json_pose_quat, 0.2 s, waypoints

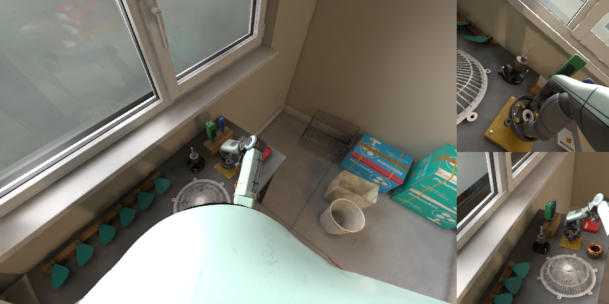R 626 -81 79, 2 3 -100, 75 67 4, 19, tips 19 30 149, 20 83 150, 8 52 90, -13 48 80. Base. Head -8 56. Camera 101 -10 935, 56 -7 -83, -13 -99 0
{"arm": {"position": [0.626, -0.081, 0.079], "rotation": [0.005, 0.409, 0.912, 0.017], "gripper": 0.019, "thumb": [0.019, 0.030, 0.149], "index": [0.020, 0.083, 0.150], "middle": [0.008, 0.052, 0.090], "ring": [-0.013, 0.048, 0.080]}, "base": [0.000, 0.000, 0.000], "head": [-0.132, 0.976]}

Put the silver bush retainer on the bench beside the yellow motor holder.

{"arm": {"position": [0.626, -0.081, 0.067], "rotation": [0.007, 0.409, 0.912, 0.017], "ring": [-0.013, 0.048, 0.079]}, "head": [-0.134, 0.977]}
